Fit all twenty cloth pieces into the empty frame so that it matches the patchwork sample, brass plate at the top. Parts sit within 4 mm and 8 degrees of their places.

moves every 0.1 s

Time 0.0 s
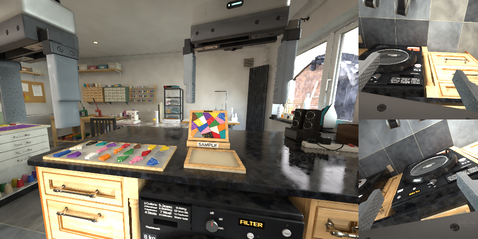C508 R518501301500600500406500535110e552481247 L454507292500600500406500535110e403487255 E521508

hold
R500498500 L500498500
R500494500e500493500 L500493500e500493500
R500488500e501486500 L500487500e499486500
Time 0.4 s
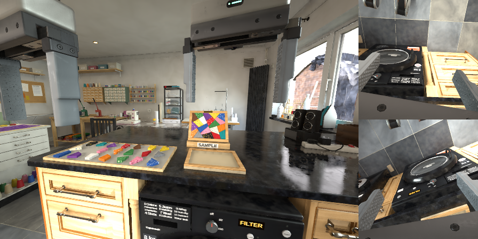C508 R518501301500600500406500535110e552482247 L454507292500600500406500535110e403488255 E521508

R500481500e500481500 L500482500e499481500
R500476500e497480501 L500477500e501479500
R500474500e493478498 L500474500e502477500
R500476500e492477496 L500476500e501478500
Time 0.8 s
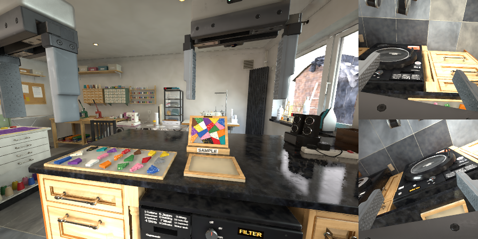C508 R518499301500600500406500535110e551482247 L454506292500600500406500535110e404488255 E521508

R500478500e496478497 L500479500e500479500
R500479500e499479500 L500479500e500479500
R500480500e500479500 L500479500e500479500
R500480500e499479500 L500479500e500479500
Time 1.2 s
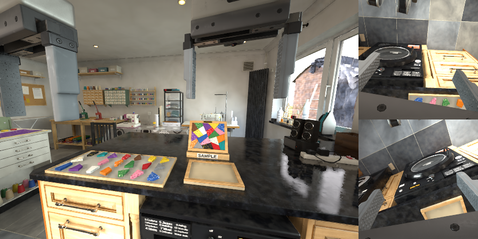C508 R518499301500600500406500535110e550482247 L454506292500600500406500535110e404488255 E521508

R500479500e500479500 L500480500e500479500
R500480500e503480501 L500480500e499479500
R500480500e501479501 L500480500e500480500
R500480500e500480500 L500480500e500480500
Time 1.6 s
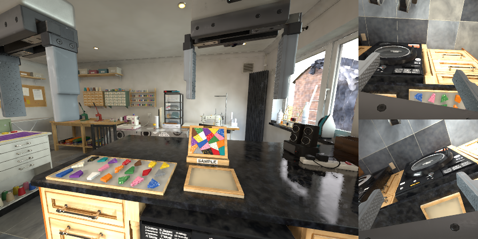C508 R518499301500600500406500535110e550482247 L454506292500600500406500535110e404488255 E521508

R500479500e500480500 L500480500e500480500
R500480500e502480501 L500480500e500480500
R500483500e507481504 L500483500e498480500
R500488500e509483502 L500489500e497484500
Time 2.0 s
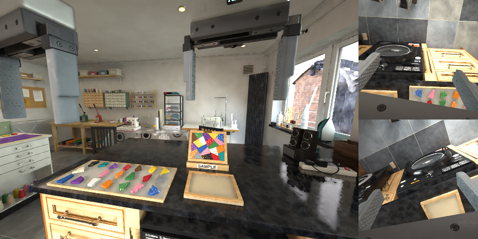C508 R518500301500600500406500535110e551482247 L454507292500600500406500535110e403488255 E521508

Re505490500 L500495500
hold
hold
hold
hold
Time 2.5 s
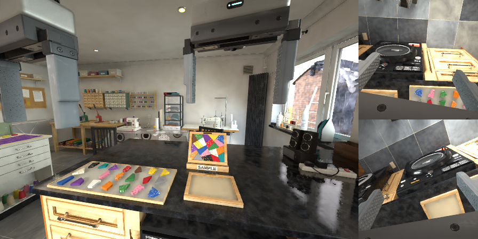C508 R518501301500600500406500535110e552481247 L454508292500600500406500535110e403487255 E521508

B500500501
B500500506
B500500512
B500500520
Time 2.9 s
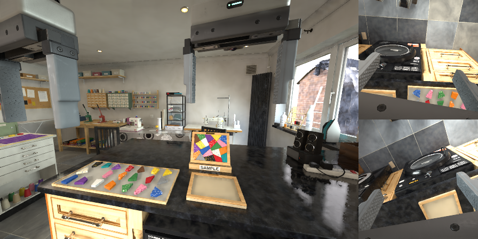C508 R518501301500600500406500535110e553481247 L454507292500600500406500535110e403487256 E521508

B500500527
B501500533
R499500500 B501500539
B501500546
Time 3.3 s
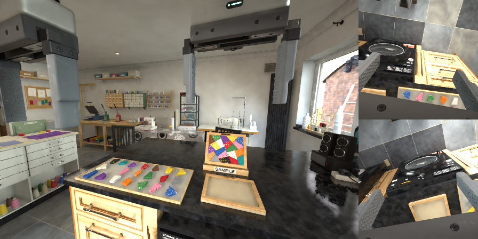C508 R518501301500600500406500535110e553481246 L454507292500600500406500535110e403487257 E521508

L499500500 B500500552
B500500557
B500500562
B501500567
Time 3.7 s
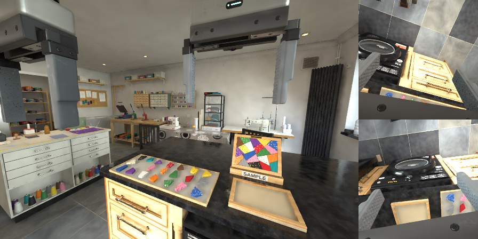C508 R518501301500600500406500535110e553481246 L454508292500600500406500535110e404487258 E521508

B501500571
B501500574
R499500500 B501500577
B501500580
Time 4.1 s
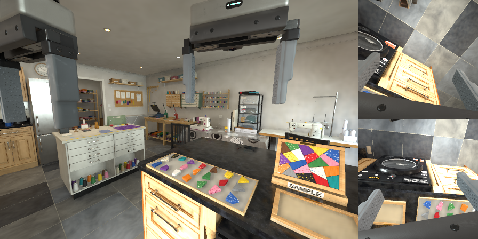C508 R518501301500600500406500535110e553481246 L454508292500600500406500535110e404487258 E521508

B501500583
B501500584
R500499500 B501500584
B501500584
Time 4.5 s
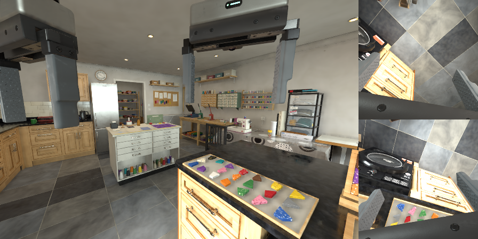C508 R518501301500600500406500535110e553481246 L454508292500600500406500535110e404487258 E521508

R500500500 B501500585
B501500584
B501500582
B501500579
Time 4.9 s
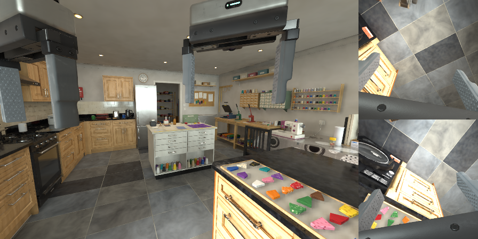C508 R517501301500600500406500535110e553481246 L454508292500600500406500535110e404487258 E521508

B501500577
B501500574
B501501570
B500501566
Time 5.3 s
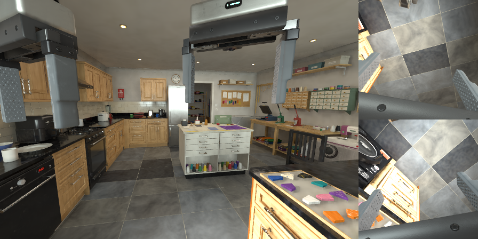C508 R518501301500600500406500535110e553481246 L454507292500600500406500535110e404487258 E521508

B500500561
B501500556
B501500551
R501500501 B500500545
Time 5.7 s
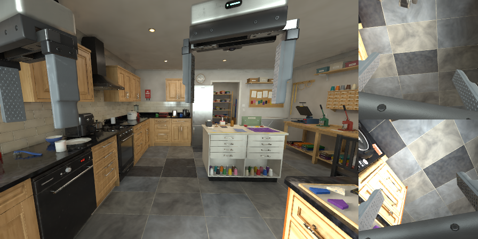C508 R518501301500600500406500535110e552481247 L454507292500600500406500535110e403487257 E521508

B500500538
R501500499 B500500532
B501500525
B501500518
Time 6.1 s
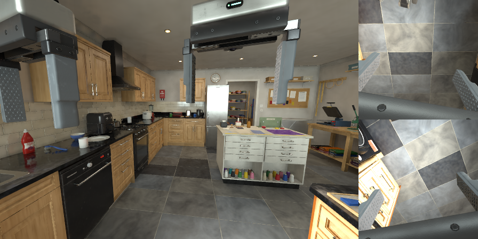C508 R518501301500600500406500535110e552481247 L454507292500600500406500535110e403487256 E521508

B500500511
L501500500
B504500498
B512500492
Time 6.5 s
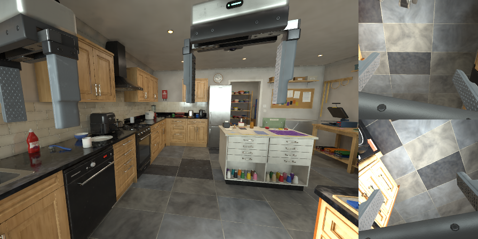C508 R518501301500600500406500535110e552481248 L454507292500600500406500535110e403487255 E521508

B520500487
B528499481
B536499476
R502500500 L501500501 B543499470
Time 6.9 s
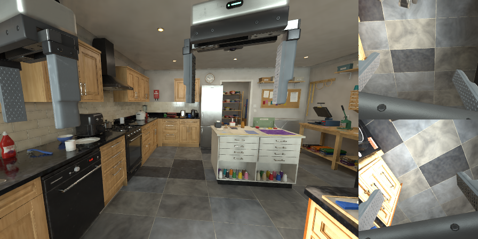C508 R518501301500600500406500535110e551481246 L454507292500600500406500535110e402487253 E521508

L501500502 B549499466
B554498462
B559497459
B564497456
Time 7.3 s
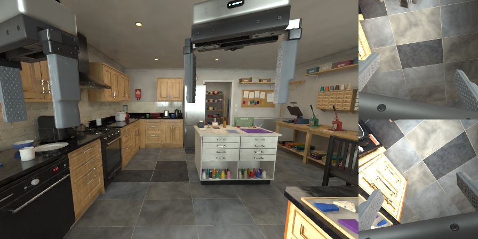C508 R518501301500600500406500535110e551481245 L454507292500600500406500535110e401487251 E521508

B567497454
B569497452
B571497451
B571497450
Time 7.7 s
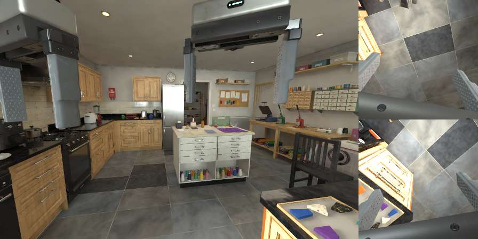C508 R518501301500600500406500535110e551481245 L454507292500600500406500535110e401487250 E521508

B570497451
L501500500 B569497452
B566497454
B563497456
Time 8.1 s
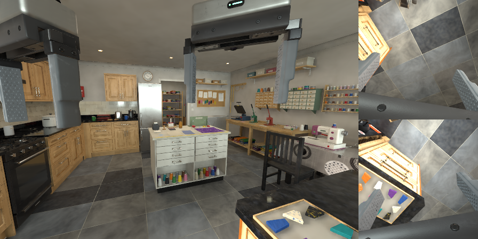C508 R518501301500600500406500535110e551481245 L455507292500600500406500535110e401487250 E521508

B558498459
B553498463
B547499467
B541499472
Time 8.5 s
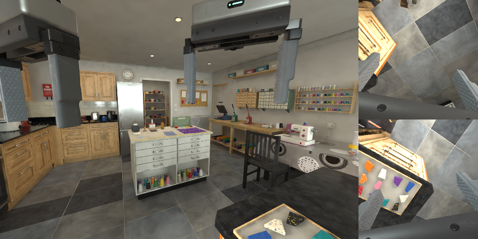C508 R518501301499600500406499535110e551481246 L455507292500600500406500535110e402487252 E521508

B534499477
B526499482
L499499498 B518500487
B510500493
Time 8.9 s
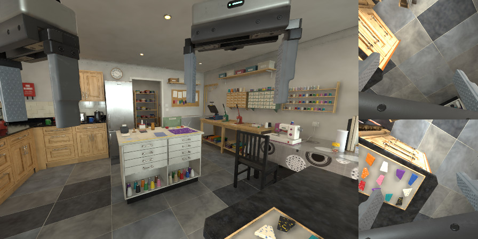C508 R518501301499600500406499535110e552481247 L454507292500600500406500535110e403487254 E521508

hold
L499500499
R499500499
hold
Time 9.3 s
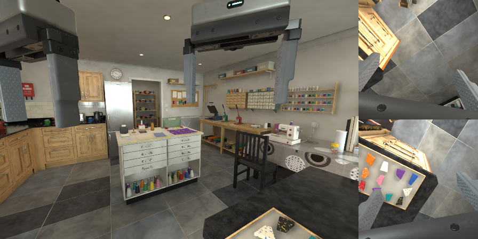C508 R518501301500600500406500535110e553481248 L454507292500600500406500535110e403487256 E521508

hold
hold
hold
E499501
E484508
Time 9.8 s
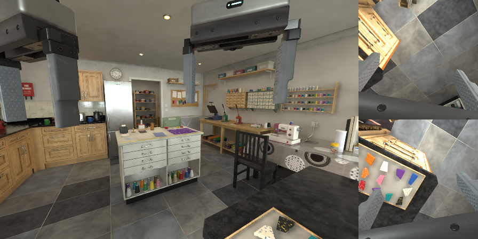C508 R518501301500600500406500535110e552481248 L454507292500600500406500535110e403487255 E521508

E456522
E422540
E394555
E378563
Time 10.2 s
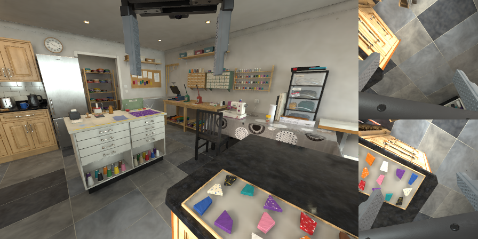C518 R493497302500600500400500502110e543477263 L435503273500600500400500502110e399483221 E502518

E380562
E399552
E432535
hold
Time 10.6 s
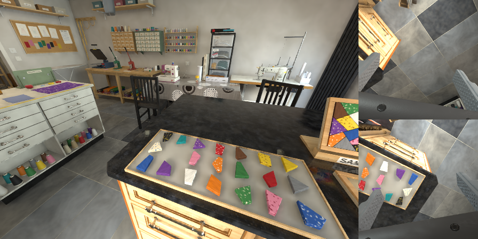C530 R463492293500600500407500462110e525472278 L422499244500600500407500462110e410478182 E479530

hold
hold
hold
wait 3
R500501502500501500500
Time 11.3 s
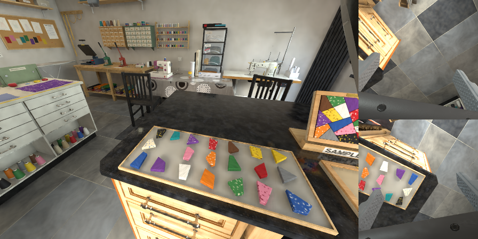C531 R461492292500600500409500459110e523472279 L422498242500600500409500459110e411478179 E477531

R501504509500505500500
R502509520499511501500e504505515
R504515531498517501500e506510525
R506521543498523501500e509514533
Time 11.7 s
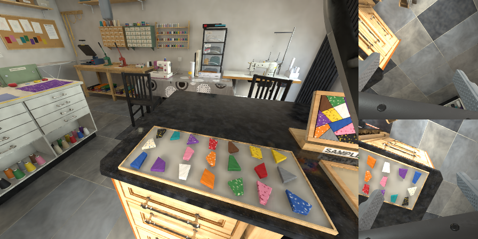C531 R462496300499600498404498474110e525474285 L422498242500600500409500459110e411478180 E477531

R508529552498529501500e511519538
R511538558497534501500e514525542
R514546562497537500500e517531543
R518553564498540500500e519536543
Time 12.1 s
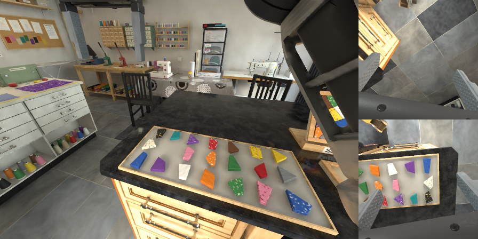C531 R466512325497600495403498523110e530485303 L422498242500600500409500459110e411478179 E477531

R522559562499541499500e522540540
R526563558500541498500e523543536
R528563552500540498500e524543530
R529561545501538498500e523541524
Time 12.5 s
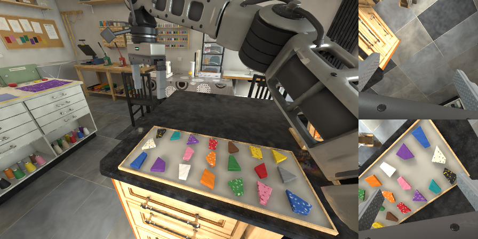C531 R477538350496600496433500575110e539503318 L422498242500600500409500459110e411478179 E477531

R529555537501534497500e522536517
R527547529502528497500e519532513
R523538522502522498500e516526509
R516527514501515499500e512518505
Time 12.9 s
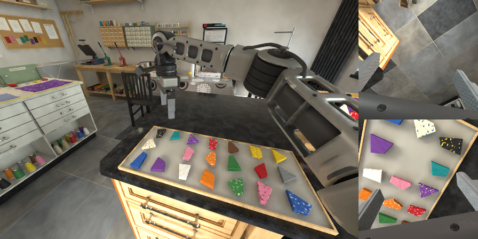C531 R488559364499600499471501596110e547517325 L422498242500600500409500459110e411478179 E477531

R509514507501508499500e506510503
R503505502501503499500
R501501500
hold
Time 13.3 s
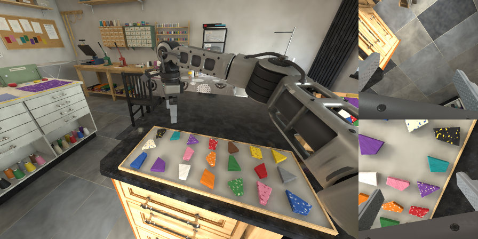C531 R490563366500600500479500598110e549520325 L422498242500600500409500459110e411478179 E477531

hold
R500507502
R501516506500500500460
R502531511500500500460
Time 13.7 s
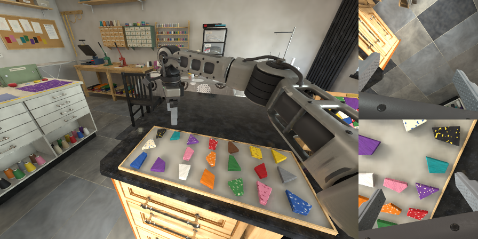C531 R491568367500600500479500598090e549521326 L422498242500600500409500459110e411478179 E477531

R503542515500500500462
R504548519500501500500
R505547521
R505539520
